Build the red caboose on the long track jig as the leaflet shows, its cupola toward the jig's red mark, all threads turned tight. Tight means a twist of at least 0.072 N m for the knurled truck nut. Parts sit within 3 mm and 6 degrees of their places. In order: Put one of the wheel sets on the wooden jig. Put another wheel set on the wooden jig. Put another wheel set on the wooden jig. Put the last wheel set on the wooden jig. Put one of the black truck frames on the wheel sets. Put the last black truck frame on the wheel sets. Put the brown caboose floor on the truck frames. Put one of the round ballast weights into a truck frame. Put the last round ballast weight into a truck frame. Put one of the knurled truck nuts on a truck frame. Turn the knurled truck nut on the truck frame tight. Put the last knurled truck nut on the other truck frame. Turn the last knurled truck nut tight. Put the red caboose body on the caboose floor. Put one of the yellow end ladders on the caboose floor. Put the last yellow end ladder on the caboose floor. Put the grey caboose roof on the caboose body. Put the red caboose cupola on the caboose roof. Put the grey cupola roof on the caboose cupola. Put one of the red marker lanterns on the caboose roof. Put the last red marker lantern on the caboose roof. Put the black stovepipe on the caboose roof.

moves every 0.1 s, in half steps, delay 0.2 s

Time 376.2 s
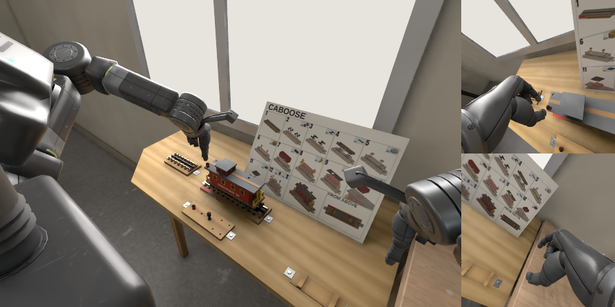C535 R574597312500600500564500577041t515508624i515585625m507543574r490540566l478539560e562565216 L479604400501600504500504400010t515471624i515435625m506456574r490460566l479461559e405536393

L484518475498564502500
L484524475498564502500
L484530473498564502500
L482534473498564500500
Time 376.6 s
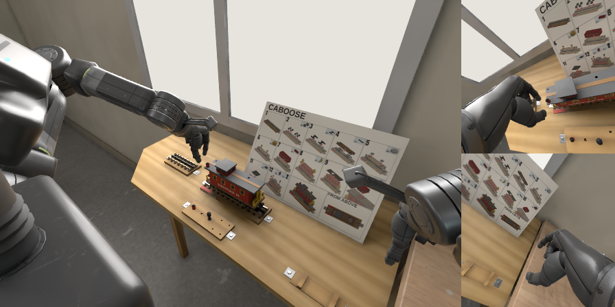C535 R574597312500600500564500577041t515508624i515585625m507543574r490540566l478539560e562565216 L476605394500600503454502411012t515472624i515434626m506456574r490460566l479461559e389541395

L482536473498564500500e440538498
L484538475498564500500
L486538475498564500500
L484544475498564502500
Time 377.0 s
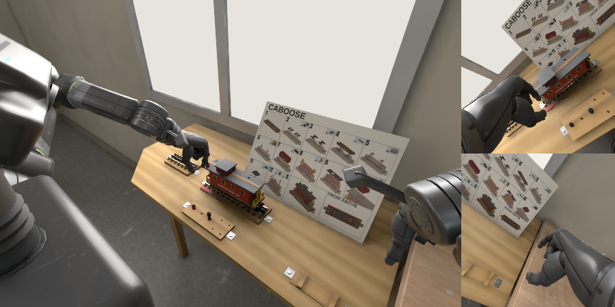C535 R574597312500600500564500577041t515508624i515585625m507543574r490540566l478539560e562565216 L473612389500600501420501440012t515472624i515434626m506456574r490460566l479461559e377549395

L484546473500564502500
L484548475500564500500e476544501
L486550475498562500500e486538503
Re500500500 L487550479498554500500e496528504
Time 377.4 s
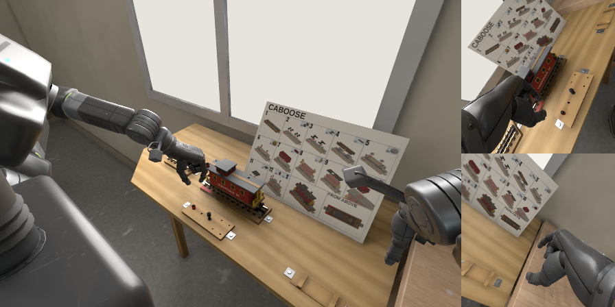C535 R574597312500600500564500577041t515508624i515585625m507543574r490540566l478539560e562565216 L470621383499600501402500482012t515472624i515434626m506456574r490460566l479461559e371557395

L491544485500542500500e504518506
L496530492500524500500
L496522496
hold
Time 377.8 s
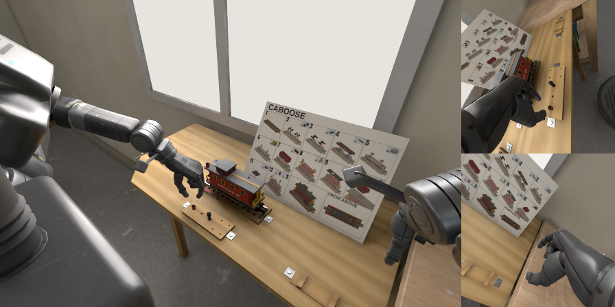C535 R574597312500600500564500577041t515508624i515585625m507543574r490540566l478539560e562565216 L468630380500600500401500514012t515472624i515434626m506456574r490460566l479461559e370561395

hold
L500498500
hold
hold
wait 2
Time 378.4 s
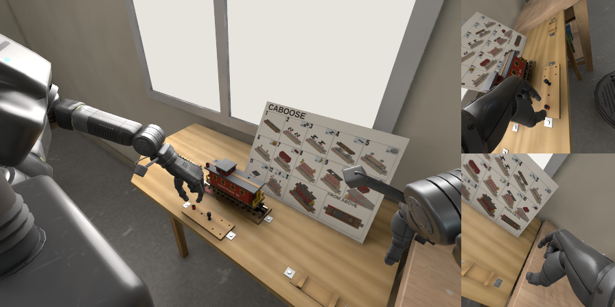C535 R574597312500600500564500577041t515508624i515585625m507543574r490540566l478539560e562565216 L468633379499600500402499517012t515472624i515434626m506456574r490460566l479461559e371562396

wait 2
L498510500
L500522500500500498500
Re500498500 L500528500e500526504
L500528500t500497500i500503500
L498520500t500495500i500506500
L498512500
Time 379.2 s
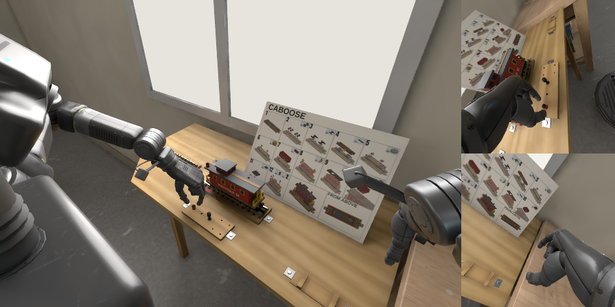C535 R574597312500600500564500577041t515508624i515585625m507543574r490540566l478539560e562564216 L468637379500600500402500518012t515472624i515434626m506456574r490460566l479461559e372565397

Lt500496500i500506500
Lt500496500i501506500
Lt500496500i501506500
Lt500498500i500502499
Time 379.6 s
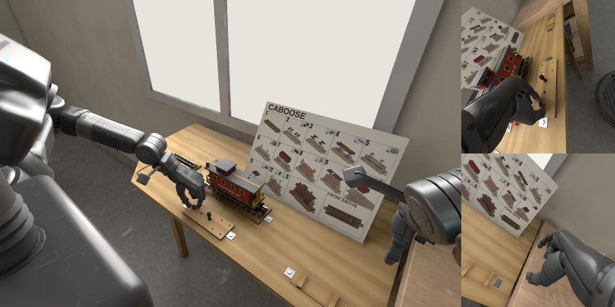C535 R574597312500600500564500577041t515508624i515585625m507543574r490540566l478539560e562564216 L468640379500600500402500517003t515467624i516441626m506457574r490460566l479461559e372566397

Lt501497499i501506498m500500499
Lt501495498i501507497m500500497r500500497l500499498
Lt501493498i501508498l501500497
Lm500500497
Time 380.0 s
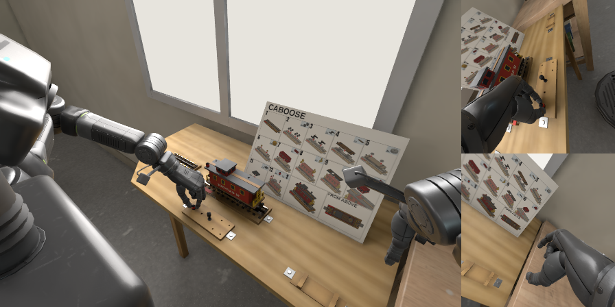C535 R574597312500600500564500577041t515508624i515585625m507543574r490540566l478539560e562564216 L468640379500600500402500517002t515466625i516443626m506456574r490460566l479461559e372566397

Li501507498m500500497r500500497l500500498
Lm500500497l500499498
hold
Lm500500497r499499498l500499498
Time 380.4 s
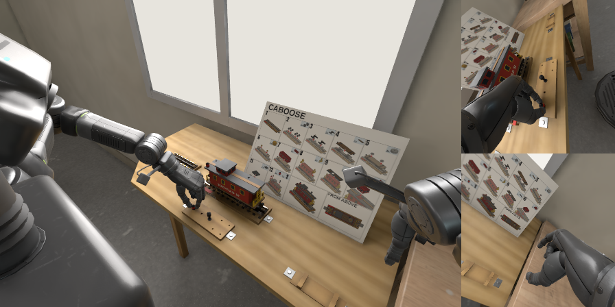C535 R574597312500600500564500577041t515508624i515585625m507543574r490540566l478539560e562564216 L468640379500600500402500517001t515466624i516443626m507456570r491460562l479461556e372566397

hold
hold
L498492500
L498486500
L500476498
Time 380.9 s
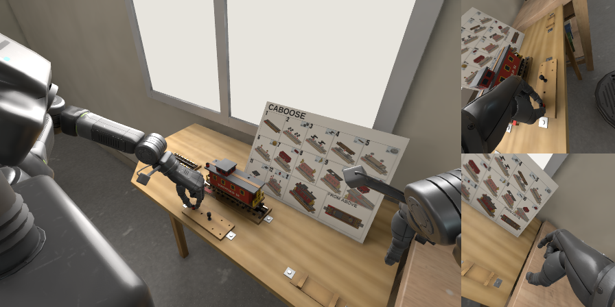C535 R574597312500600500564500577041t515508624i515585625m507543574r490540566l478539560e562564216 L468640379500600500402500518001t515466624i516443626m507456566r490459560l478460554e372566397

L500470498
L498462500
L500450502
L502426506
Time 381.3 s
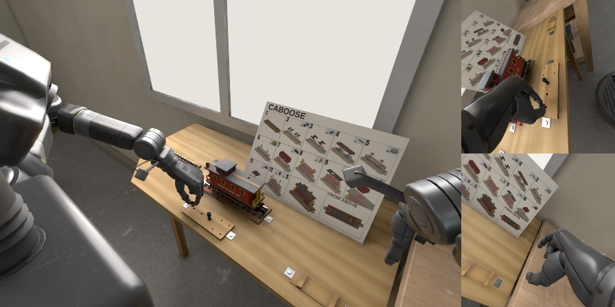C535 R574597312500600500564500577041t515508624i515585625m507543574r490540566l478539560e562564216 L468635379500600500402500517001t515466624i516443626m507456566r490459560l478460554e371565396

L507406514500498500500
L516396529500492500500e504460494
L527398544500488502500
L540414564500484502500
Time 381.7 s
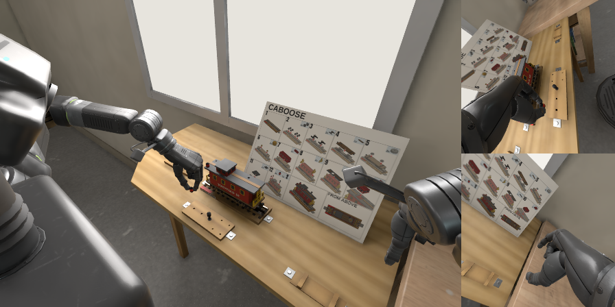C535 R574597312500600500564500577041t515508624i515585625m507543574r490540566l478539560e562564216 L469619381500600500401500516001t515466624i516443626m507456566r490459560l478460554e369561395

L549434581500480500500
L556464593500476500500e555476513
L556490593500476500500e561484514
L545520575500482502500e551494513
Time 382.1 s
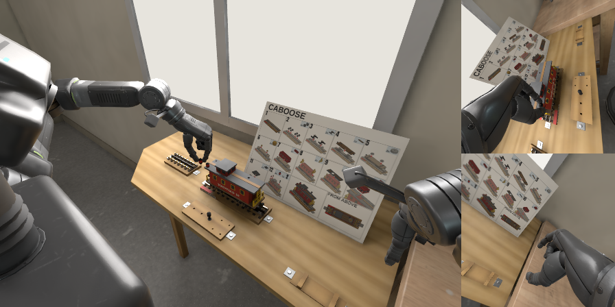C535 R574597312500600500564500577041t515508624i515585625m507543574r490540566l478539560e562565216 L479603397500600500400500502001t515466624i516443626m507456566r490459560l478460554e378553396

L527540550502488500500
L512540525502492500500
L500528508
L498516500
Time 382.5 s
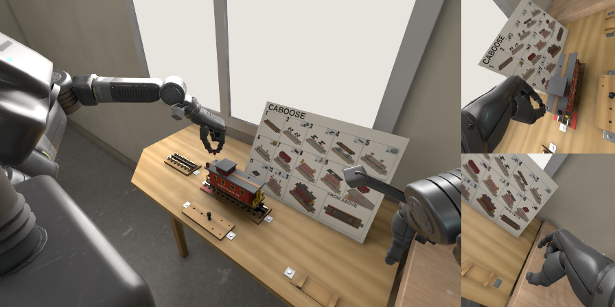C535 R574597312500600500564500577041t515508624i515585625m507543574r490540566l478539560e562565216 L486609409499600499400499492001t515466624i516443626m507456566r490459560l478460554e386553398

L498510498
hold
hold
hold
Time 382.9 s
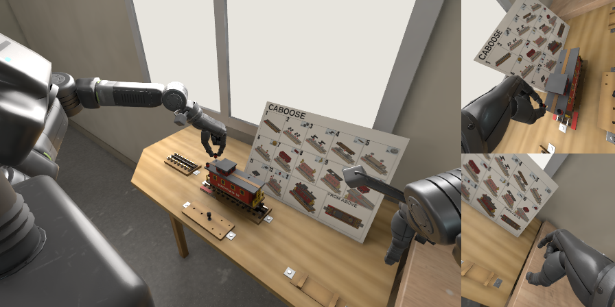C535 R574597312500600500564500577041t515508624i515585625m507543574r490540566l478539560e562565216 L486611409499600500400499491001t515466624i516443626m507456566r490459560l478460554e386554399

L498498498
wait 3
L498500498502500498500
L498504498502500496500
L498506498
L498508500
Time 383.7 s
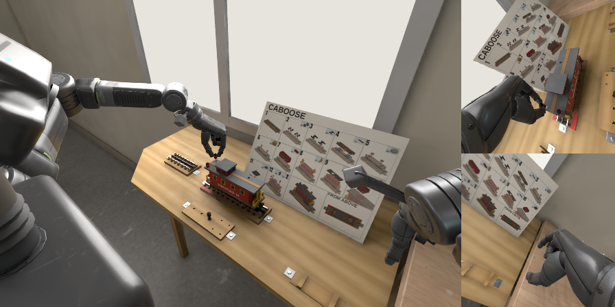C535 R574597312500600500564500577041t515508624i515585625m507543574r490540566l478539560e562565216 L486612409500600501400500491001t515466624i516443626m507456566r490459560l478460554e385554399

L498508500
L498506500
L498504500
hold
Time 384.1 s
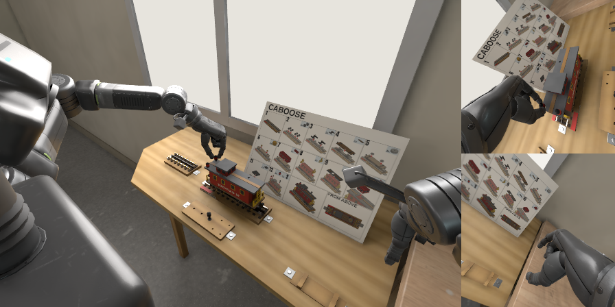C535 R574597312500600500564500577041t515508624i515585625m507543574r490540566l478539560e562565216 L486613409500600501400501491001t515466624i516443626m507456566r490459560l478460554e385555399

hold
hold
hold
hold
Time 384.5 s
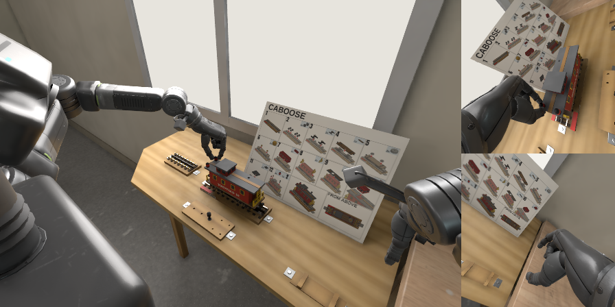C535 R574597312500600500564500577041t515508624i515585625m507543574r490540566l478539560e562565216 L486614409500600501400501491001t515466624i516443626m507456566r490459560l478460554e385555399

hold
L498500498
L498502498t500495499i501505499
Lt500498500i500502500
Lt500501500i500499500
hold
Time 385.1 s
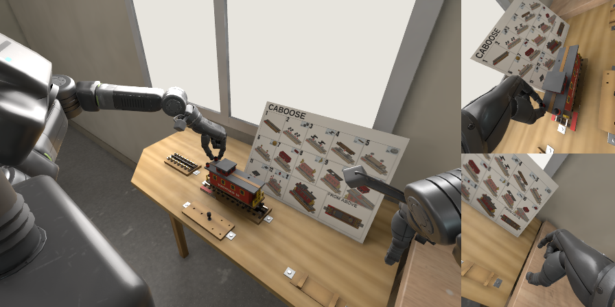C535 R574597312500600500564500577041t515508624i515585625m507543574r490540566l478539560e562565216 L486615409500600501400501491001t515466624i516443626m507456566r490459560l478460554e385556399

Lt500502499i500498499
Lt500502500i499497500
Lt500504500i499495500
Li499495500m500500502r500500501l500500501
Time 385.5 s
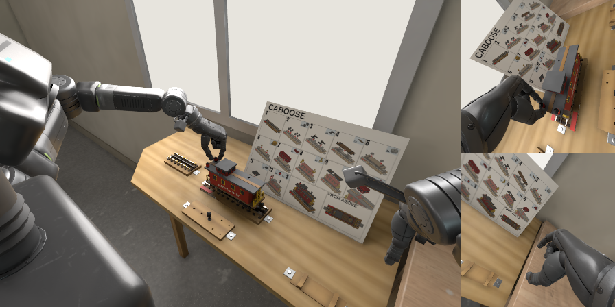C535 R574597312500600500564500577041t515508624i515585625m507543574r490540566l478539560e562565216 L486615409500600501400501491004t515468624i516441626m507456566r490459560l478460554e385556399

Lt501501500r500500502l500500502
Lt500499500m500500502l500500503
Lm500500502r500500502l500500503
L498492500m500500502r500500502
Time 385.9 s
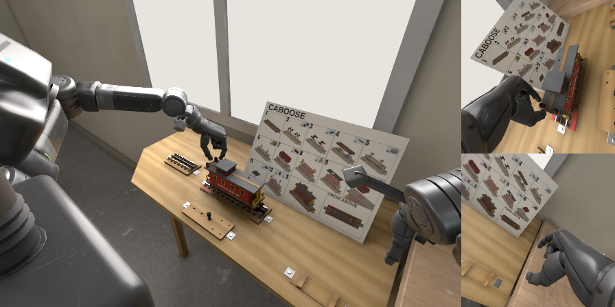C535 R574597312500600500564500577041t515508624i515585625m507543574r490540566l478539560e562565216 L486615409500600501400501491009t515471624i515437626m507456568r490459561l478460555e385556399

L498484500m500500502r500500502l500500502
L498474500i500501500m500500502r500500502
L498468498m500500502r500500502l501500501
L498470498m499500502r500500502
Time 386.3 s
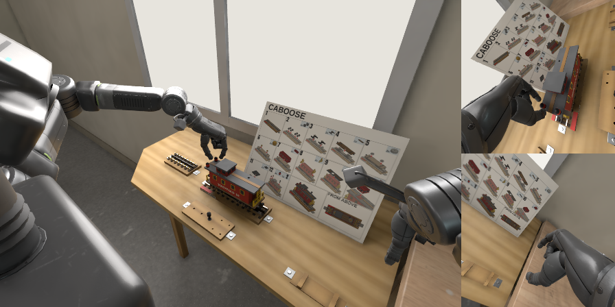C535 R574597312500600500564500577041t515508624i515585625m507543574r490540566l478539560e562565216 L486613409500600501400500491009t515470624i515436626m507456570r490459563l478460558e385555399

L498478500m499500502l501501501
L498488500m500500502r500501501
L498494500m500500502
hold
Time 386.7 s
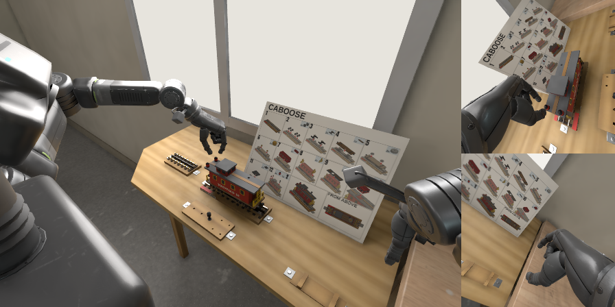C535 R574597312500600500564500577041t515508624i515585625m507543574r490540566l478539560e562565216 L486608409501600501400501491008t515470624i515437626m506457572r490459565l479460559e385554398

hold
L497488482500484498500t500503500i500497500e494478492
L494478466500464500500
L493476450500448500500
L493484442500440500500
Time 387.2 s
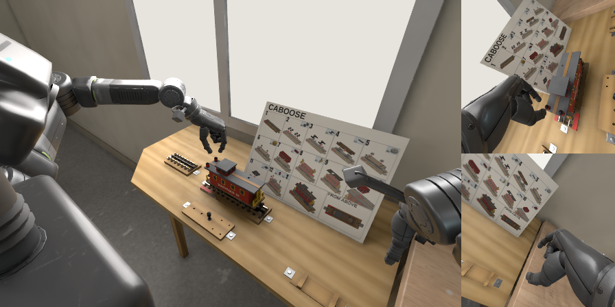C535 R574597312500600500564500577041t515508624i515585625m507543574r490540566l478539560e562564216 L486606407501600501401501484010t515471625i515436626m506457574r490460566l479461559e383550397

L492492438500434500500
L492496440500434500500
L492502440498434500500e555454489
L494506440498434498500e569452486
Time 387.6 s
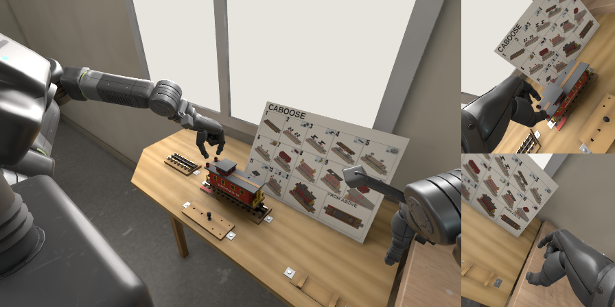C535 R574597312500600500564500577041t515508624i515585625m507543574r490540566l478539560e562564216 L484604397500600501414501450012t515473625i515434626m506456574r490460566l479461559e385543395

L494514440498434500500
L492520440500432500500
L492528440500432500500
L492540440498434500500e613482475
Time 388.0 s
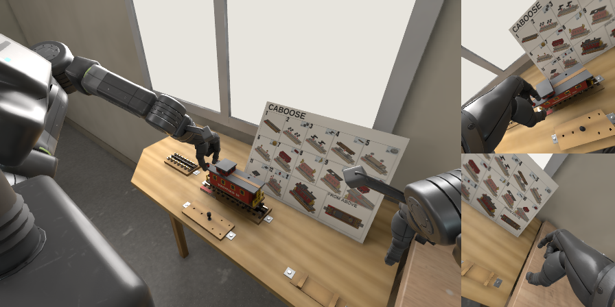C535 R574597312500600500564500577041t515508624i515585625m507543574r490540566l478539560e562565216 L483606383500600501450501413012t515473625i515434626m506456574r490460566l479461559e404533392

L493562444498438500500
L493578450498444500500
L494584466500460500500
L495578482500478500500
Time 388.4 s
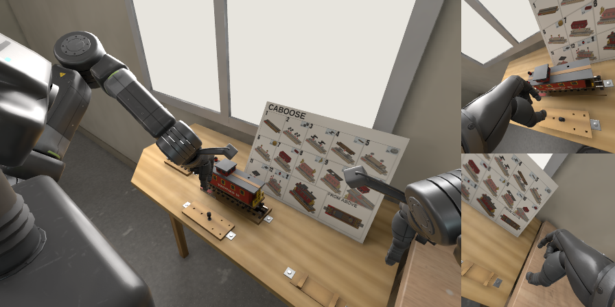C535 R574597312500600500564500577041t515508624i515585625m507543574r490540566l478539560e562565216 L482616371500600501494501400012t515473625i515434626m506456574r490460566l479461559e427533388

L496552494500492500500
L496526498e516512499
hold
hold
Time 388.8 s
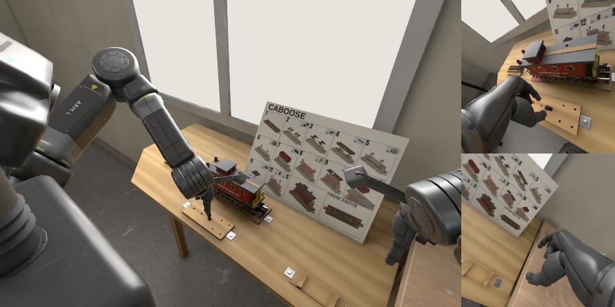C535 R574597312500600500564500577041t515508624i515585625m507543574r490540566l478539560e562564216 L481630368499600501508501400012t515473625i515434626m506456574r490460566l479461559e436540388

hold
hold
hold
hold
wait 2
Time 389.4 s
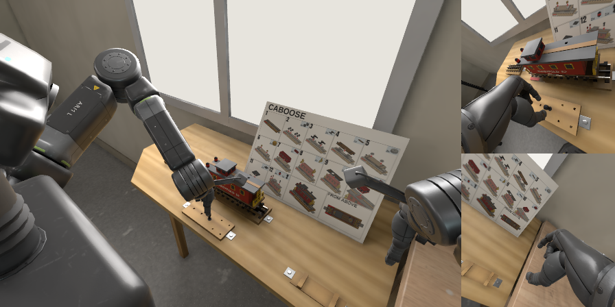C535 R574597312500600500564500577041t515508624i515585625m507543574r490540566l478539560e562564216 L481630368500600501508501400012t515473625i515434626m506456574r490460566l479461559e436540387

L498510500
L498522500
L498530500
L498528500t500496500i500504500
L496520500t500494500i500506500
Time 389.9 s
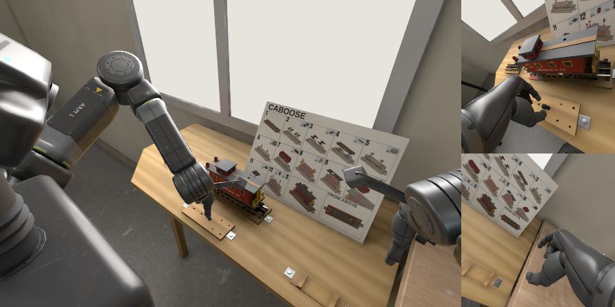C535 R574597312500600500564500577041t515508624i515585625m507543574r490540566l478539560e562564216 L481633368499600501508501400012t515473625i515434626m506456574r490460566l479461559e437541388

L496512500t500494500i500506500
Lt500495500i500507500
L498500500t500495500i501506500
Lt500499500i500504500
